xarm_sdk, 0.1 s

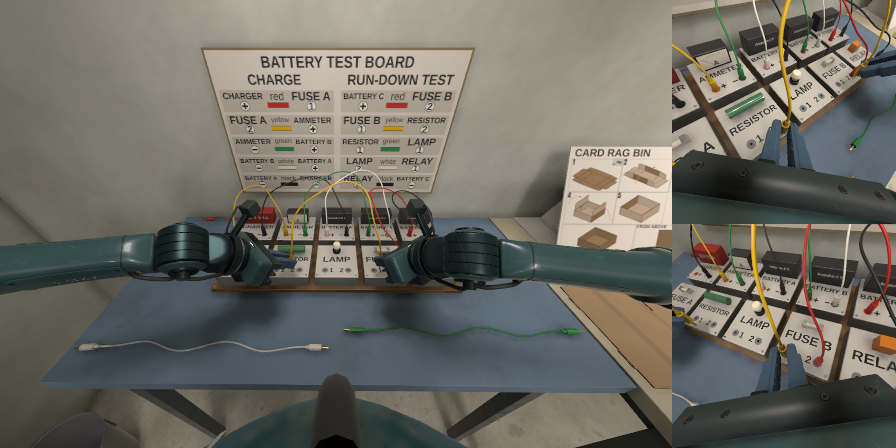R 452 -102 108, 62 35 -70, 52 -85 3, 10. L 450 106 104, 52 -53 -67, -73 -68 -3, 10. Base. Head 0 38. Camera 116 0 468, 79 0 -62, 0 -100 0
right.set_servo_cartesian([452.2, -101.8, 107.9, 177.1, -45.7, 33.5])
right.set_gripper_position(81)
left.set_servo_cartesian([450.3, 105.7, 104.1, -177.3, -47.6, -49.1])
left.set_gripper_position(81)
base.move(0.0, 0.0, 0.0)
head.move(0.1, 38.1)

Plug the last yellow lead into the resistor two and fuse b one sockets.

right.set_servo_cartesian([465.7, -94.9, 99.4, 179.4, -49.0, 29.9])
right.set_gripper_position(1)
left.set_servo_cartesian([462.9, 97.0, 95.6, -178.7, -50.8, -46.6])
left.set_gripper_position(3)
base.move(0.1, 0.0, 0.0)
head.move(0.1, 37.9)
